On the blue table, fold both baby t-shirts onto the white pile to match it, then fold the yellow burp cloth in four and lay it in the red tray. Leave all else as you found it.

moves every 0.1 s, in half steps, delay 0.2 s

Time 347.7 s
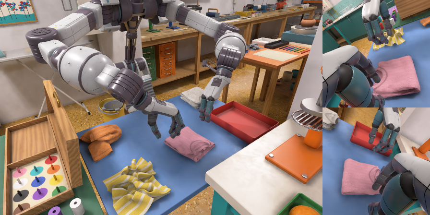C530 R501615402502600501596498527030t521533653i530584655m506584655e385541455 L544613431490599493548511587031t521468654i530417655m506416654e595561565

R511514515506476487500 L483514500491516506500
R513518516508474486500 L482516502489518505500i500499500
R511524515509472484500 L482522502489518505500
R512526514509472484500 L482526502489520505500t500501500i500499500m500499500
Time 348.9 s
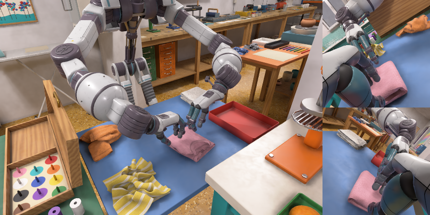C530 R508629411522596520571471564030t521533653i530584655m506584655e403558456 L534627432478596481571529564035t521470654i530414655m506414655e587578566

L499510502e499504502
R500500500
hold
hold
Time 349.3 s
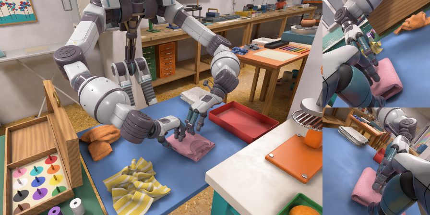C530 R508634413521596520571471564030t521533653i530584655m506584655e405560456 L533631432478596481571529564035t521470654i530414655m506414655e586579566

hold
R498506499 L502506501
R497510498 L503510502
R497512498 L503512502499502502500
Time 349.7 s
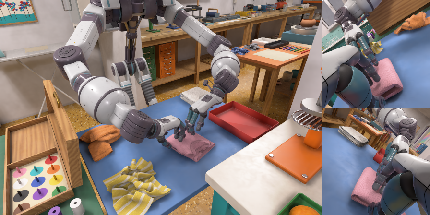C530 R508634412521596520571471564030t521533653i530584655m506584655e404560456 L533631432479596481571529564035t521470654i530414655m506414655e586579566

R498510499 L503510502
hold
R500502500
hold
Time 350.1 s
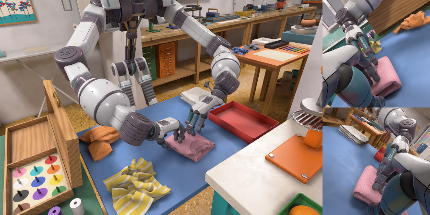C530 R508636412521596520571471564030t521533653i530584655m506584655e405561457 L533634432478596481571530563035t521470654i530414655m506414655e586580567

hold
R500502500 L500502500
R500504500 L500504500
R502506501 L498506499
R502506501 L498506499
